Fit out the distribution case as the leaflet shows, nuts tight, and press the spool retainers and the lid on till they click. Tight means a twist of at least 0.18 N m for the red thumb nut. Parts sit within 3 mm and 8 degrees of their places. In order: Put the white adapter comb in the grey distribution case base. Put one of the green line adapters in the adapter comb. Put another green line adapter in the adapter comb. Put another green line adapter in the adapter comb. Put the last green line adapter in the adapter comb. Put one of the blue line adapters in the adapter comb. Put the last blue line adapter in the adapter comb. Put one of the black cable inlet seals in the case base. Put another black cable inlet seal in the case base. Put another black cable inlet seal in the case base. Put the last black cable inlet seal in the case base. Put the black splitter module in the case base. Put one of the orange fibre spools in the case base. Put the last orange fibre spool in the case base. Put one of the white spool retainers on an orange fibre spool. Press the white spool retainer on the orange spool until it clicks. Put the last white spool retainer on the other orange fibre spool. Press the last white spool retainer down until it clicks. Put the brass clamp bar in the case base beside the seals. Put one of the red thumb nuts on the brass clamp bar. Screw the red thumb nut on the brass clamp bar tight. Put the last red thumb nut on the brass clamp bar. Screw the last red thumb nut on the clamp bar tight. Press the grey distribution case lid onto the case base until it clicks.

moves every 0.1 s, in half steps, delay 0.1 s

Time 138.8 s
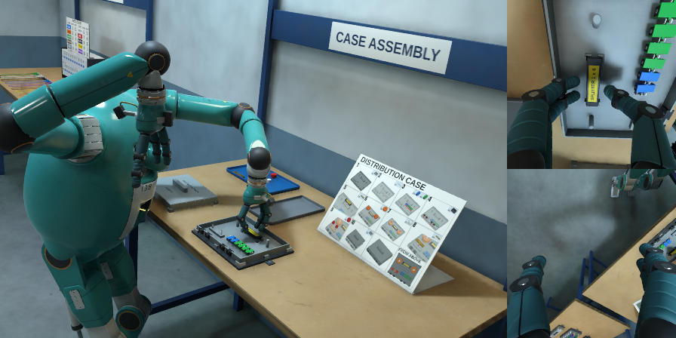C520 R452601510500600500519500598126t500425646i512574647m488574647e389577487 L515683619501600500419501441040t500529646i512473647m488473647e499613691

L504474593499476502500e482470585
L504482617499472502500
L503486622502470501500i500499500
L505490623502470501500
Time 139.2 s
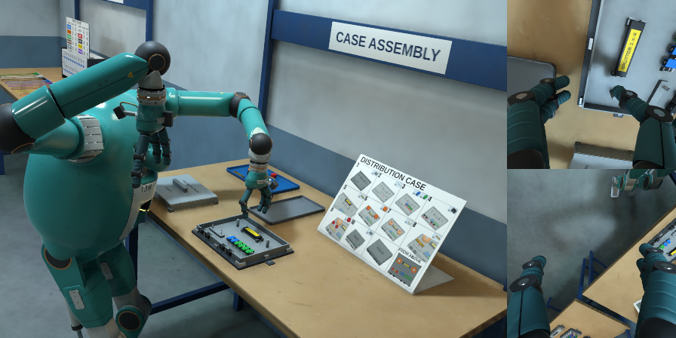C520 R452600510500600500519500598126t500425646i512574647m488574647e390577487 L516678643500600500433500425060t500539646i512462646m488462647e493606713

L503494624502470501500
L503496624500468500500
L504496624500468500500
L504498624499470502500
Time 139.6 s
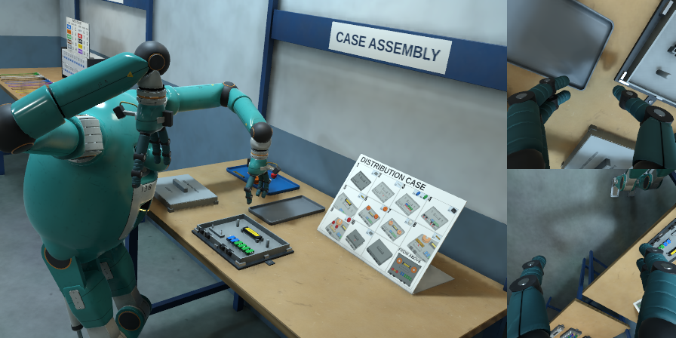C520 R452601510500600500519500598126t500425646i512574647m488574647e390577487 L517677666500600500450500413060t500539646i512462646m488462647e483603729

L505500625502470501500
L505500623502470501500
L505500623500470500500e435470545
L504502624500470500500e442472535
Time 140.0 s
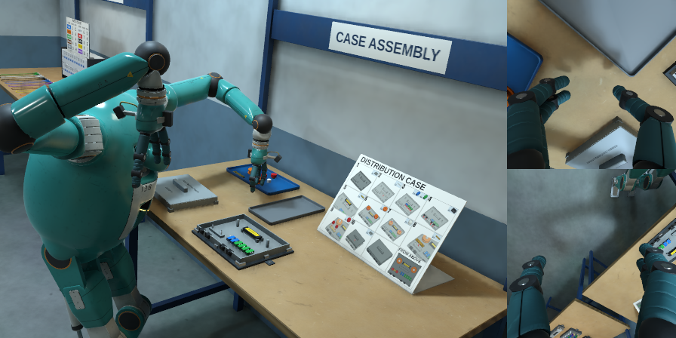C520 R452601510500600500519500598126t500425646i512574647m488574647e390577487 L518677697500600500474500404060t500539646i512462646m488462647e465596745

L504504624502468501500e445476530
L504506624502468501500
L505508623500470500500
L505510618500472500500
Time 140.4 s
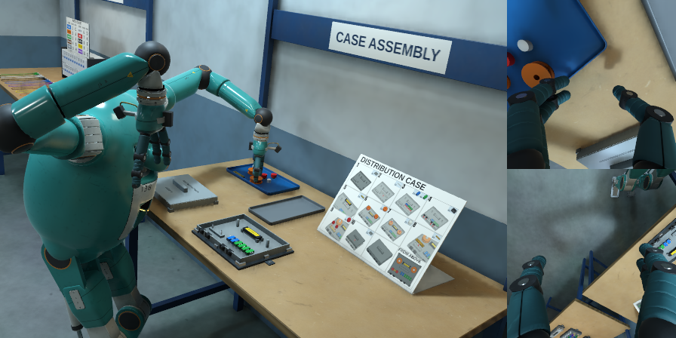C520 R452601510500600500519500598126t500425646i512574647m488574647e390577487 L519678720499600500494500400060t500539646i512462646m488462647e457593750

L503514607500474500500
L502516577501480498500
L501516547503488500500
L501510523
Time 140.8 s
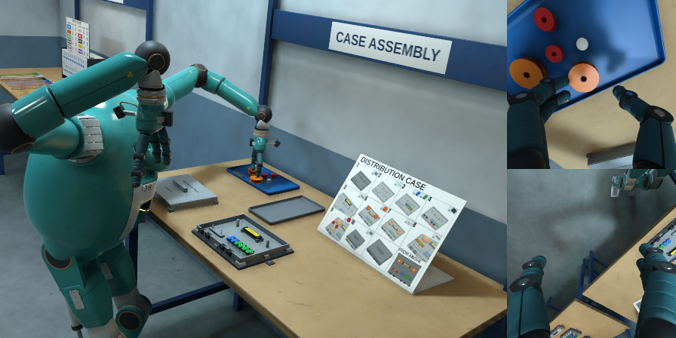C520 R452601510500600500519500598126t500425646i512574647m488574647e390577487 L520681740500600499511499401060t500539646i512462646m488462647e452592752

hold
L500500500500500500500
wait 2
L501506498
L501514498
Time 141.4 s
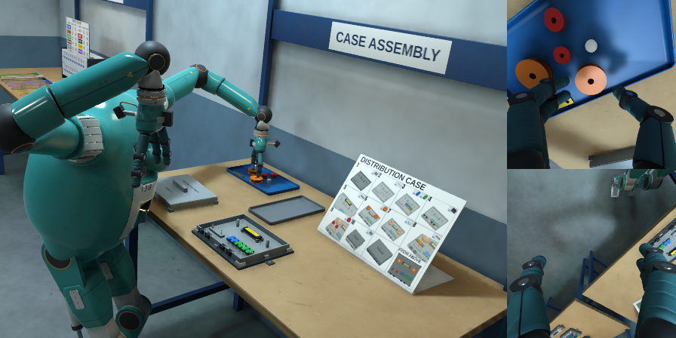C520 R452601510500600500519500598126t500425646i512574647m488574647e390577487 L520682742499600500513500401060t500539646i512462646m488462647e452593752

L500526500
L499532502500500497500
L499528502
L500518500500500500500
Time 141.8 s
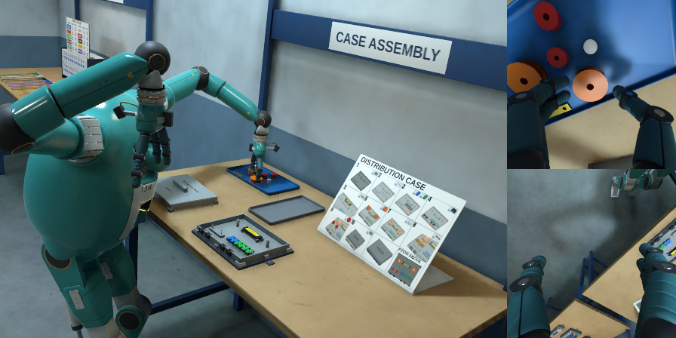C520 R452601510500600500519500598126t500425646i512574647m488574647e390577487 L520687742500600500513500401060t500539646i512462646m488462647e453594752

L500510500
hold
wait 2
Lt500495500i500505500m500505500
hold
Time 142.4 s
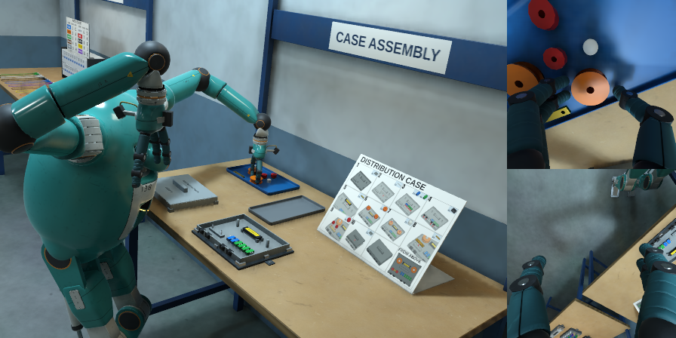C520 R452601510500600500519500598126t500425646i512574647m488574647e390577487 L520689742500600500512500401060t500539646i512462646m488462647e454595752

Lt500495500i500505500m500505500
Lt500495500i500505500m500505500
Lt500495500i500505500m500505500
Lt500495500i500505500m500505500
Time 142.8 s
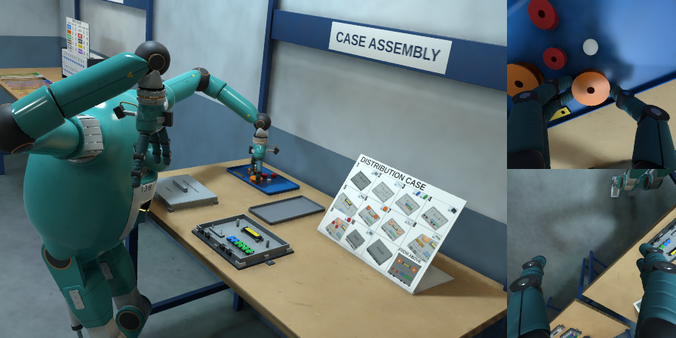C520 R452601510500600500519500598126t500425646i512574647m488574647e390577487 L520689742500600500512500401047t500532646i512468647m488469647e454595752

Lt500499500i500501500m500502500
Lt500496499i500502499m500503499
Lt500493498i500504499m500505499
Lt500490497i500507498m500507498
L500488497t500491498i500507499
L499468494t500491498m500508498
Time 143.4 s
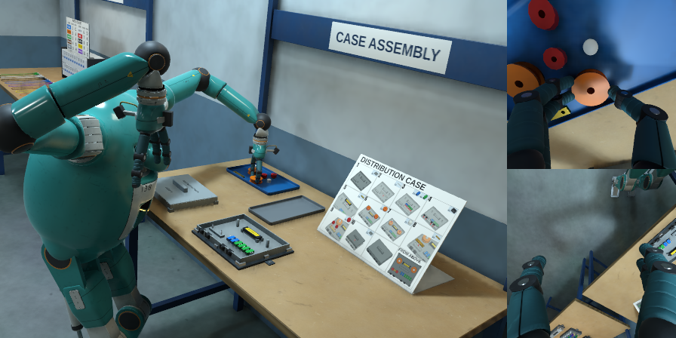C520 R452601510500600500519500598126t500425646i512574647m488574647e390577487 L520689742500600500512500401045t500531645i512469646m488469647e454595752

L496454471500506500500
L491452433500514500500
L487458400500520500500
L484468384500524500500
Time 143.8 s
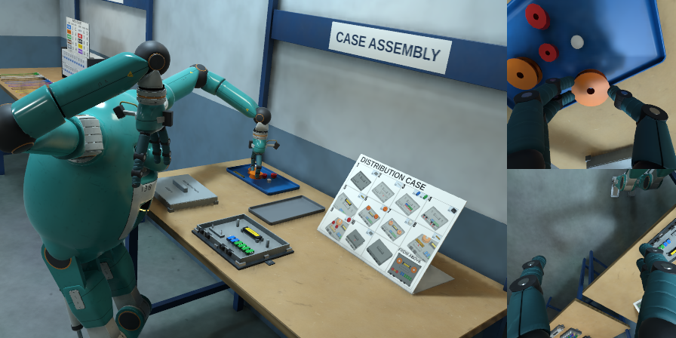C520 R452600510500600500519500598126t500425646i512574647m488574647e390577487 L519681735500600500508500400045t500531645i512469646m488469647e452592752

L481478377499526502500e524500490
L482484375499526502500e536504484
L482488375499526502500e544508479
L480494374499526502500
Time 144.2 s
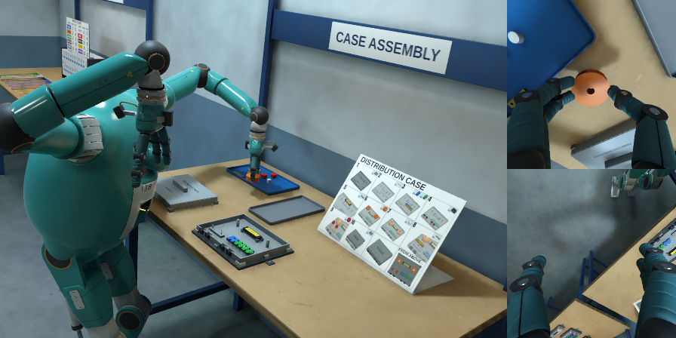C520 R452600510500600500519500598126t500425646i512574647m488574647e389577487 L515675709500600500489500401045t500531645i512469646m488469646e456592750

L482494375499526502500
L482494375499526502500
L482498375500524500500
L482500375500524500500
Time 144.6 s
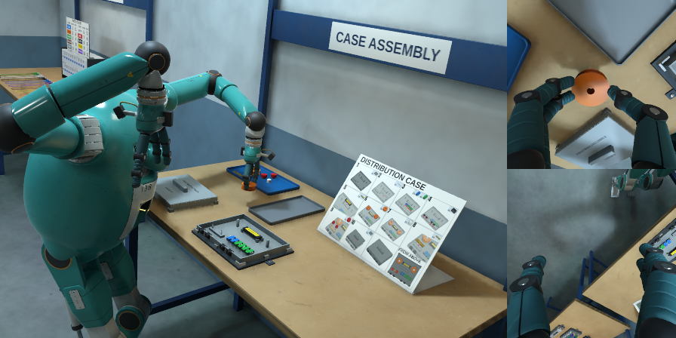C520 R452601510500600500519500598126t500425646i512574647m488574647e390577487 L510673679499600500467500406045t500531645i512469646m488469646e474598739

L482502375499526502500e574522425
L482504375497526500500
L483508381499524502500
L484512384500524500500
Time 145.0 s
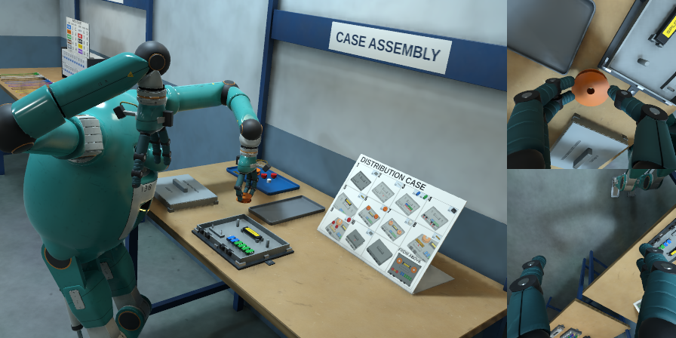C520 R452601510500600500519500598126t500425646i512574647m488574647e390577487 L506674652499600500450499413045t500531645i512469646m488469646e489604721

L486516405500520500500
L490518437498514499500
L494514467
L496508488
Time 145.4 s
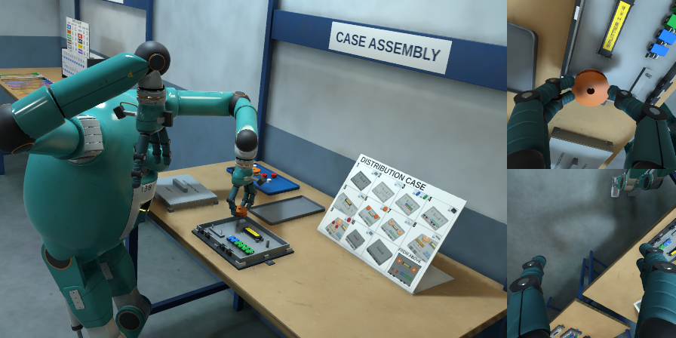C520 R452601510500600500519500598126t500425646i512574647m488574647e390577487 L503677635499600501440500420045t500531645i512469646m488469646e495607708

L500502497
L502500501
hold
hold
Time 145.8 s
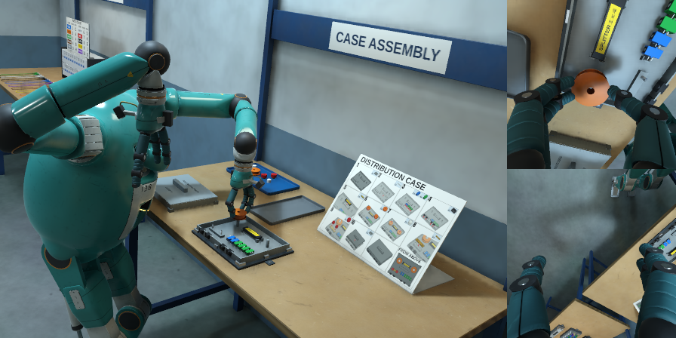C520 R452601510500600500519500598126t500425646i512574647m488574647e390577487 L503678633499600500439499421045t500531645i512469646m488469646e496608707

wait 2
L500502500
L500506500
L500516500501502498500
L500522500
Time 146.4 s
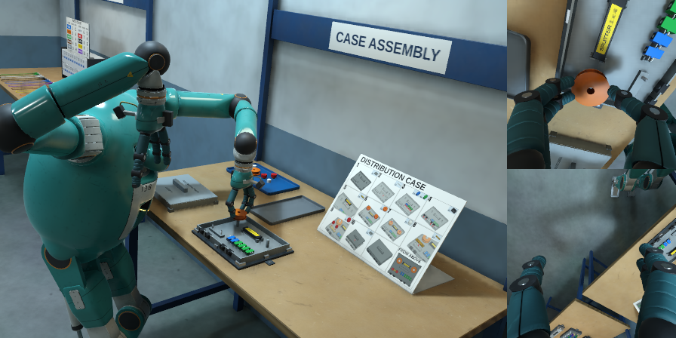C520 R452601510500600500519500598126t500425646i512574647m488574647e390577487 L503678633499600500439499421045t500531645i512469646m488469646e496609707

L499526502500500500500
L500528500
L500526500
L500522500
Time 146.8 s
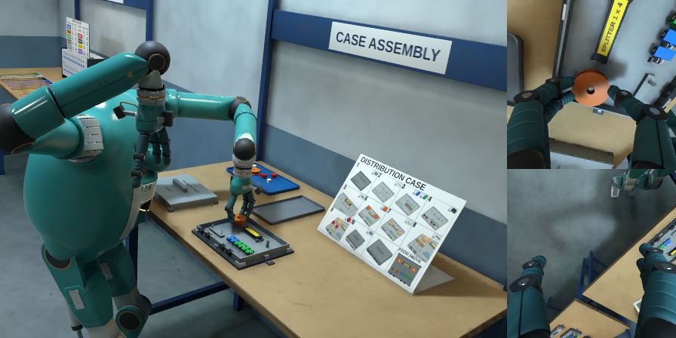C520 R452601510500600500519500598126t500425646i512574647m488574647e390577487 L503685633500600500439500421045t500531645i512469646m488469646e496612707

L500512500
hold
hold
Lt500493499i500505499m500506499
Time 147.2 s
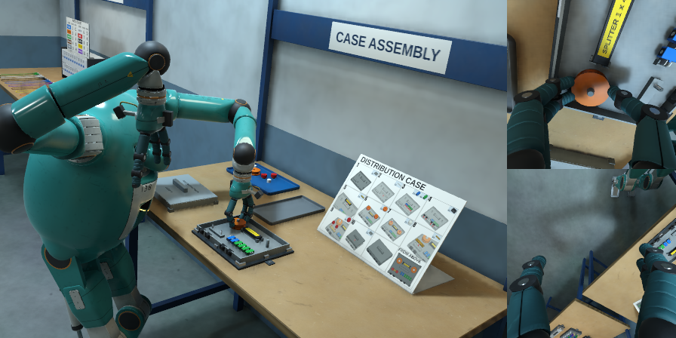C520 R452601510500600500519500598126t500425646i512574647m488574647e390577487 L503687633500600500439500421045t500531645i512469646m488469646e496613706

L500498500t500498500i500502500m500502500
Lt500501500i500499500m500499500
L500498500t500502500i500498500m500498500
L500496500t500503500i500496500m500496500
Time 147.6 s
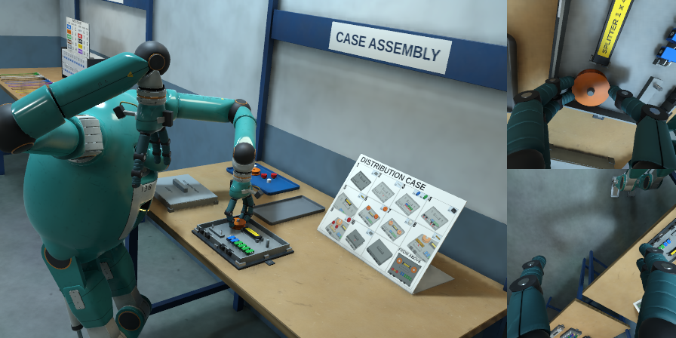C520 R452601510500600500519500598126t500425646i512574647m488574647e390577487 L503687633500600500439500421047t500532646i512468646m488468647e496613706

L500492503t500504500i500496500m500495500e500488500
L501476508t500506500i500495500m500494500
L502464521i500496500
L505466562i500497500
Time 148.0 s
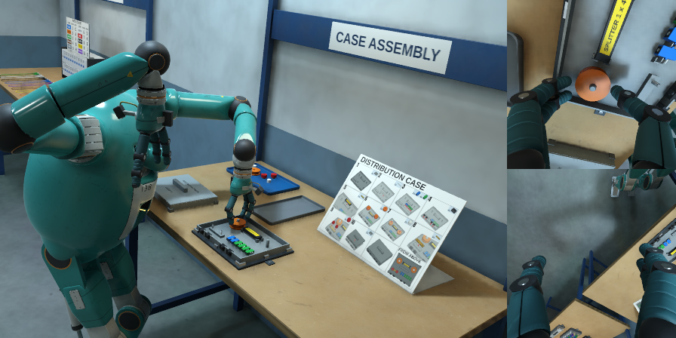C520 R452601510500600500519500598126t500425646i512574647m488574647e390577487 L503682635500600500439500421058t500538646i512463646m488463647e495609709

L511476603
L512482626
L513488631
L512492633
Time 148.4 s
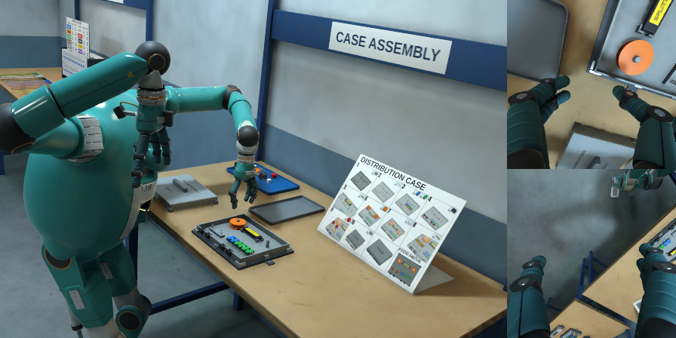C520 R452601510500600500519500598126t500425646i512574647m488574647e389577487 L506678660500600500439500421060t500539645i512462646m488462647e482603730

L512494630
L513496631e420460566
L515496632
L515496632
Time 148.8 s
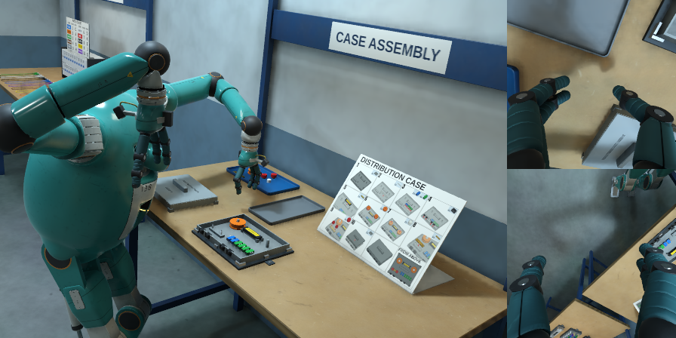C520 R452601510500600500519500598126t500425646i512574647m488574647e390577487 L509677689500600500439500421060t500539645i512462646m488462647e465595745

L513498631
L513500631
L514502634
L513504631502502501500
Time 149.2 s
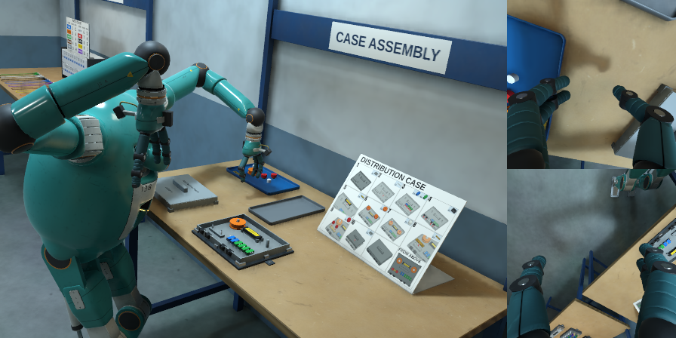C520 R452601510500600500519500598126t500425646i512574647m488574647e390577487 L512677718500600499439499421060t500539645i512462646m488462647e451590752

L513504631
L514504630
L514506630
L512510626
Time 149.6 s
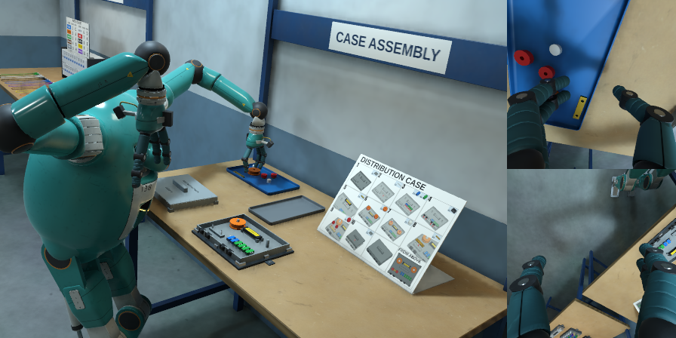C520 R452601510500600500519500598126t500425646i512574647m488574647e390577487 L515678743499600500438499421060t500539645i512462646m488462647e448589753

L511514617
L508516586
L506516555
L503510527
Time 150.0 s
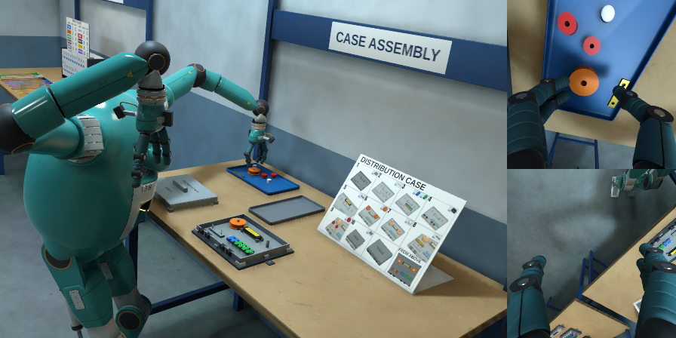C520 R452601510500600500519500598126t500425646i512574647m488574647e390577487 L518681766499600499438499421060t500539645i512462646m488462647e450593753

hold
hold
hold
L500508500
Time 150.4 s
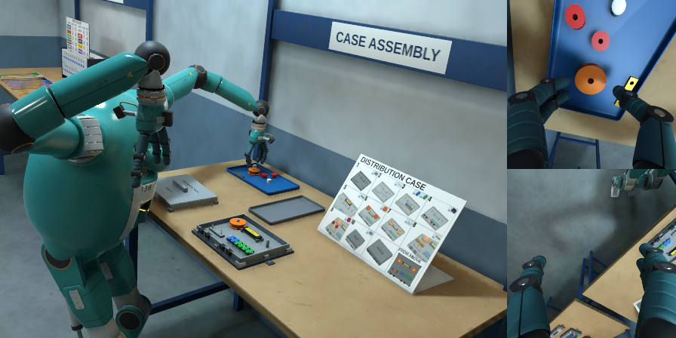C520 R452601510500600500519500598126t500425646i512574647m488574647e390577487 L518681767499600500438500421060t500539645i512462646m488462647e450593753

L500516500501500498500
L501526498
L501532498
L500528500e512506496
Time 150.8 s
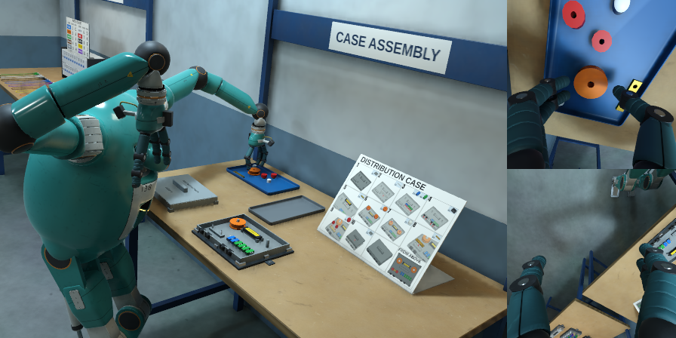C520 R452601510500600500519500598126t500425646i512574647m488574647e390577487 L518687767500600500438500421060t500539645i512462646m488462647e451595753

L500518500
L502508501
L499504502
L500500500
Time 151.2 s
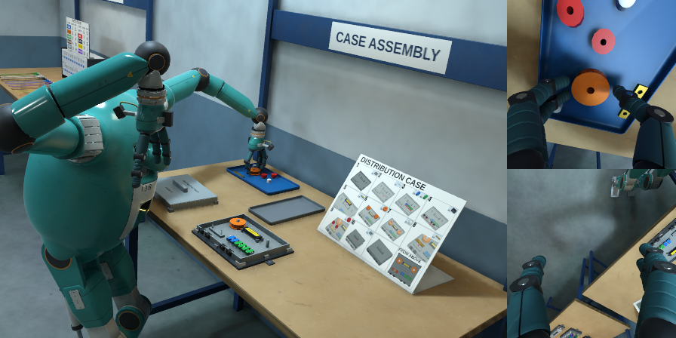C520 R452601510500600500519500598126t500425646i512574647m488574647e390577487 L518689767500600500438500421060t500539645i512462646m488462647e453596752

hold
Lt500496500i500504500m500504500
Lt500495500i500505500m500505500
Lt500495500m500505500
Lt500495500i500505500m500505500
Lt500495500i500505500m500505500
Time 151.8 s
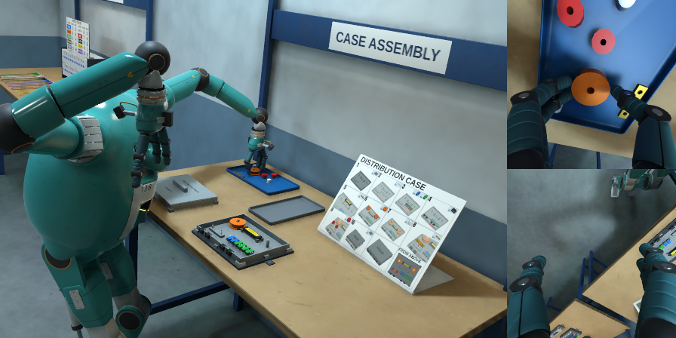C520 R452601510500600500519500598126t500425646i512574647m488574647e390577487 L518689767500600500438500421052t500535646i512466646m488466647e453596752

Lt500495500i500505500m500505500
Lt500499500i500501500m500501500
Lt500496499i500502499m500502499
Lt500493498i500505499m500505499
Lt500490498i500507499m500507499
L500496500m500507499
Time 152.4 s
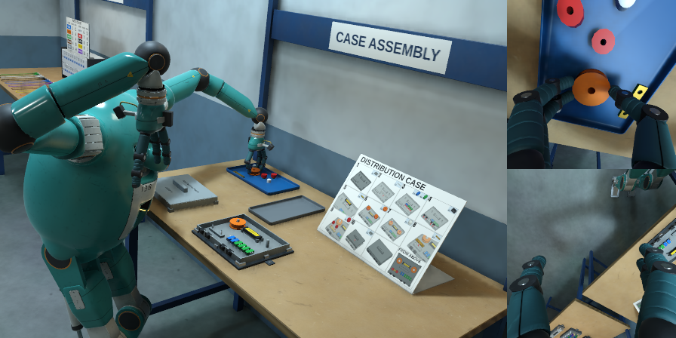C520 R452601510500600500519500598126t500425646i512574647m488574647e390577487 L518689767500600500438500421047t500532645i512468646m488468647e453596752

L500478493i500507499m500508499
L502460480
L503454439
L505460399
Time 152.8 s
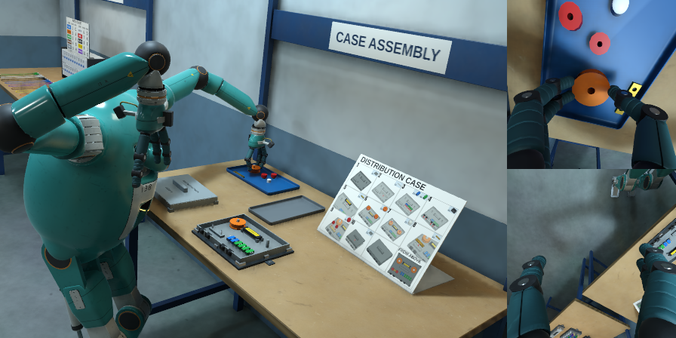C520 R452600510500600500519500598126t500425646i512574647m488574647e390577487 L518683763500600501438501421046t500531645i512469647m488469647e450592753

L508470376
L508480369
L509486365
L509488365
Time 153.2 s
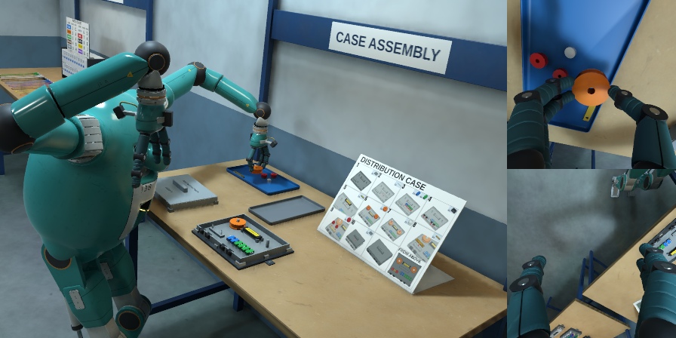C520 R452601510500600500519500598126t500425646i512574647m488574647e390577487 L520677736500600501438501421046t500531645i512469647m488469647e452591751

L508490366
L509492365e555514473
L509494365e564514464
L511494366
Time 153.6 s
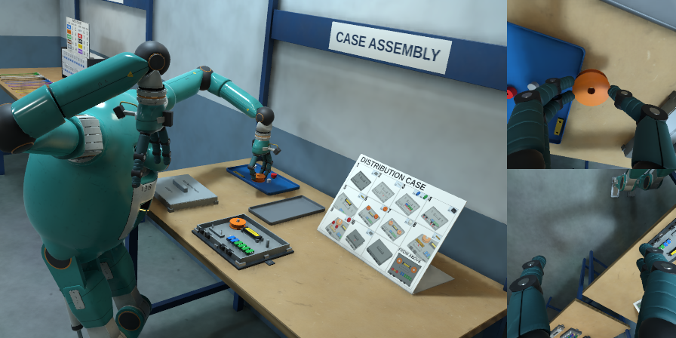C520 R452600510500600500519500598126t500425646i512574647m488574647e390577487 L521675711500600501438501421046t500531645i512469647m488469647e460594748

L508496366
L508496366
L509498365497500500500
L509500365e573518419
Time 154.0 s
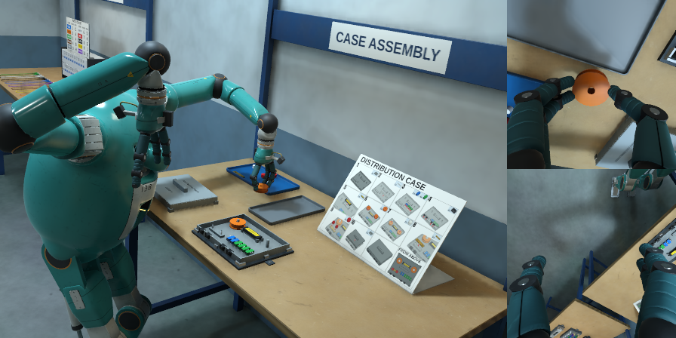C520 R452601510500600500519500598126t500425646i512574647m488574647e390577487 L523674678500600501438501421046t500531645i512469647m488469647e479600733

L509500365
L508500366
L508502366
L509502368
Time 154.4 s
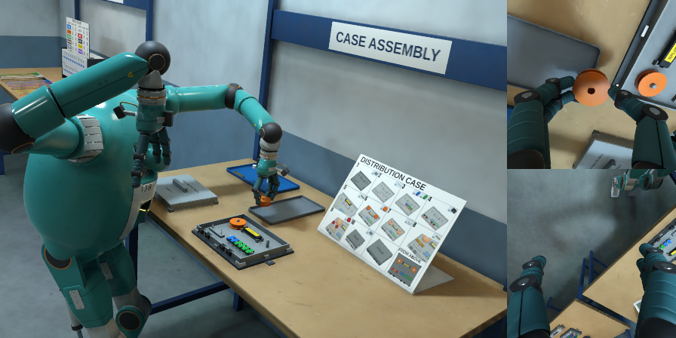C520 R452601510500600500519500598126t500425646i512574647m488574647e390577487 L524674648499600500438500421046t500531645i512469647m488469647e493604712

L509504365
L508506366
L507510371
L509512379
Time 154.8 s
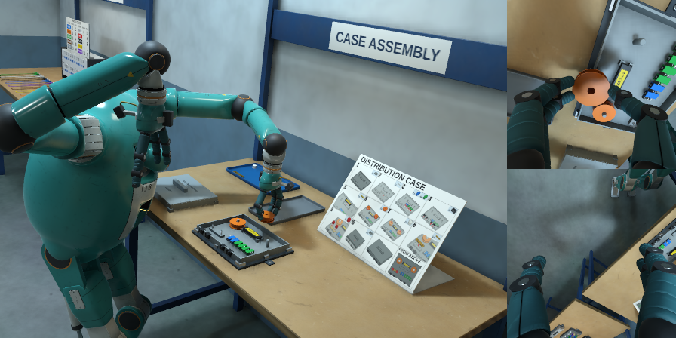C520 R452601510500600500519500598126t500425646i512574647m488574647e390577487 L526675619499600500438500421046t500531645i512469647m488469647e500608686

L507516410
L504516442
L503510475
hold
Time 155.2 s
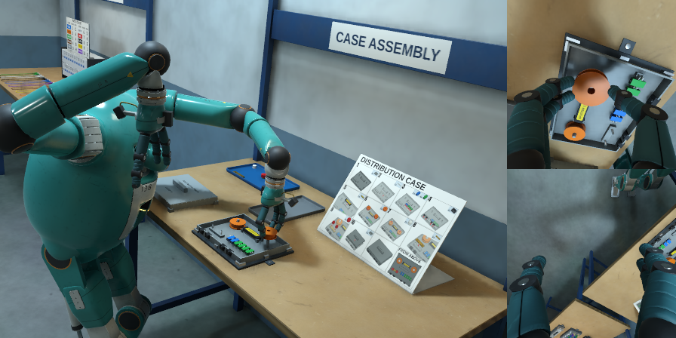C520 R452601510500600500519500598126t500425646i512574647m488574647e390577487 L527678602499600501438500421046t500531645i512469647m488469647e500610672

hold
hold
hold
hold
hold
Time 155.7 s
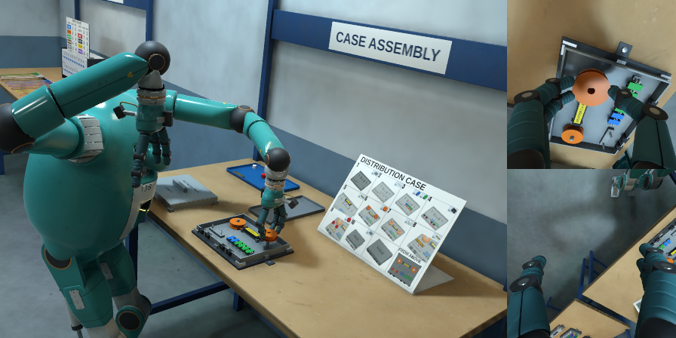C520 R452601510500600500519500598126t500425646i512574647m488574647e390577487 L527679602500600500438500421046t500531645i512469647m488469647e500611671

L498506499
L498514499
L498520499
L500522500
L500522500
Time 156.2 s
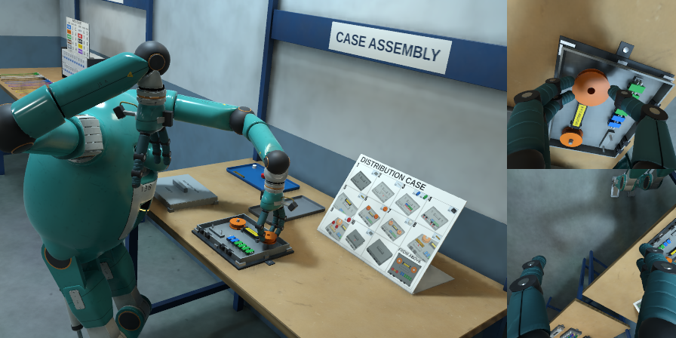C520 R452601510500600500519500598126t500425646i512574647m488574647e390577487 L527682602500600500438500421046t500531645i512469647m488469647e500613671

L500522500
L500520500
L500516500
L500508500
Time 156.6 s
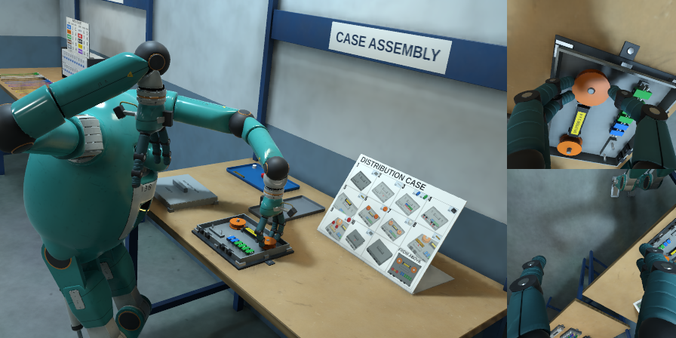C520 R452601510500600500519500598126t500425646i512574647m488574647e390577487 L527686602499600500438500421046t500531645i512469647m488469647e500615671

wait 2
L500500500t500495499i500504499m500504499
L500498500t500501500i500501500m500501500
Lt500502500i500498500m500498500
Lt500503500i500497500m500497500
L500496500t500503500i500496500m500496500
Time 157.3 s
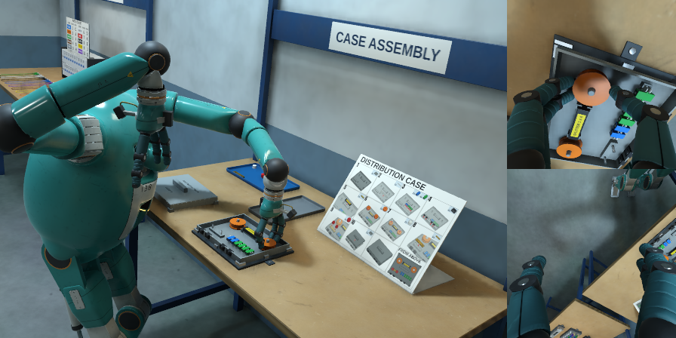C520 R452601510500600500519500598126t500425646i512574647m488574647e390577487 L527687602500600500438500421049t500534646i512467647m488467647e500615671

L500490500t500504500i500495500m500495500
L500478507i500497500
L500466522i500498500m500498500
L504468561
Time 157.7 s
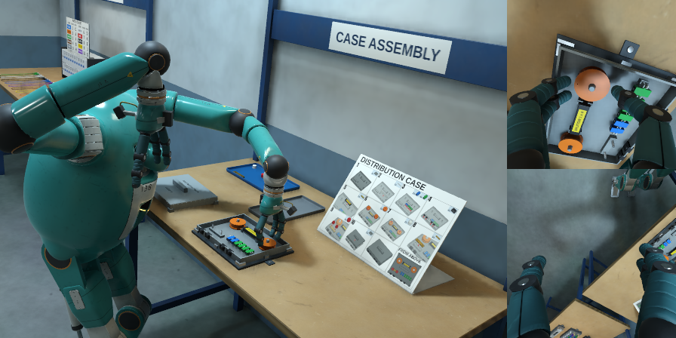C520 R452601510500600500519500598126t500425646i512574647m488574647e390577487 L527682604500600500438500421057t500537646i512464647m488463647e500612673

L505478598
L505488623e493476612
L504490627
L504492627
